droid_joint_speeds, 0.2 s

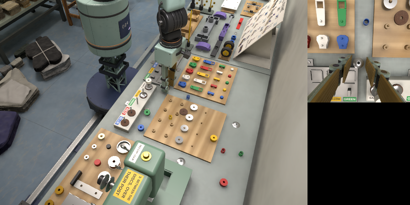R joints 33 45 125 1 10 -27, 551 -332 807, 0 0 -100, -13 -99 0, 42. Torso joints 149. Base. Camera 817 -1062 1590, -27 59 -76, 91 42 0

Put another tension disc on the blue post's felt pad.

[0.00, 0.01, 0.00, 0.00, -0.01, 0.00, 0.76, 0.000, 0.000, 0.000, 0.00]
